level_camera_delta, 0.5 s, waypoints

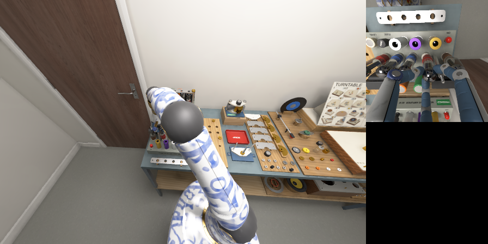R -128 578 462, 0 100 1, -82 0 58, 20, tips 0 -14 145, 19 12 147, -17 6 145. Base. Head 3 48. Camera 1612, 0 74 67, 100 0 0

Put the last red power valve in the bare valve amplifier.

R501511503500500500485t502514493i459481467m536496478 B500500500
